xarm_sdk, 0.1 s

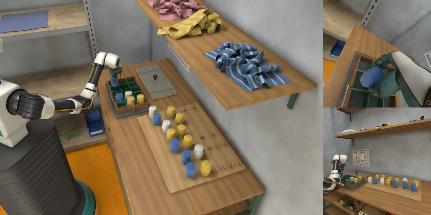R 638 -210 129, 0 0 -100, 87 49 0, 44, tips 14 14 124, 25 74 125, 7 73 125, -10 43 56, -22 42 51. Base. Camera -551 -1086 1116, 69 31 -65, 41 -91 0
arm.set_servo_cartesian([637.8, -209.6, 128.8, -179.9, -0.1, 119.0])
arm.set_gripper_position(390)
arm.move_thumb(14.3, 14.2, 124.1)
arm.move_index(24.6, 73.7, 125.1)
arm.move_middle(6.8, 72.8, 125.4)
arm.move_ring(-10.3, 43.2, 56.0)
arm.move_little(-21.9, 41.5, 50.8)
base.move(0.0, 0.0, 0.0)

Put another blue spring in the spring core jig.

arm.set_servo_cartesian([637.7, -209.8, 128.7, -179.9, -0.2, 119.0])
arm.set_gripper_position(261)
arm.move_thumb(16.6, 30.2, 122.0)
arm.move_index(22.6, 65.7, 124.1)
arm.move_middle(6.5, 65.2, 123.3)
arm.move_ring(-10.4, 43.4, 55.9)
arm.move_little(-21.5, 41.5, 50.7)
base.move(0.0, 0.1, 0.0)
